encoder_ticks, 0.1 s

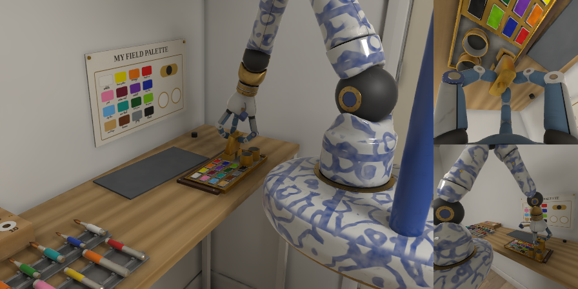R joints 20 27 -11 125 40 20 -66, 448 -176 66, 25 2 -97, 97 0 25, 27, tips 0 -25 132, 17 10 132, -17 11 132. Torso joints 532. Base. Camera -77 761 474, 49 -79 -37, -85 -53 1
2273,2358,1925,3467,2505,2280,1298,27,0,-25,132,17,10,132,-17,11,132,532,0,0,2048

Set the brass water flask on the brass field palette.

2250,2355,1912,3475,2493,2270,1317,12,0,-18,129,16,5,130,-16,5,129,532,0,0,2048
